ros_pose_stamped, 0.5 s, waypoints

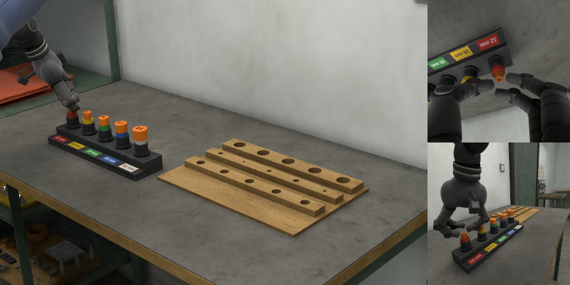R 601 216 103, 43 1 -90, 28 95 15, 10, tips 0 -20 158, 15 22 163, -15 3 155. Camera -223 -1445 751, 57 72 -39, 78 -63 -4
pose: {position: {x: 0.6006, y: 0.2156, z: 0.1034}, orientation: {x: 0.155, y: 0.963, z: 0.042, w: 0.218}}
gripper: {position: 0.0095}
thumb: {thumb_x: 0.0000, thumb_y: -0.0195, thumb_z: 0.1585}
index: {index_x: 0.0152, index_y: 0.0219, index_z: 0.1631}
middle: {middle_x: -0.0152, middle_y: 0.0031, middle_z: 0.1554}

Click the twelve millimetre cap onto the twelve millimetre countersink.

pose: {position: {x: 0.5999, y: 0.2141, z: 0.1771}, orientation: {x: 0.155, y: 0.963, z: 0.042, w: 0.218}}
gripper: {position: 0.0342}
thumb: {thumb_x: 0.0000, thumb_y: -0.0295, thumb_z: 0.1595}
index: {index_x: 0.0152, index_y: 0.0271, index_z: 0.1602}
middle: {middle_x: -0.0152, middle_y: 0.0269, middle_z: 0.1599}
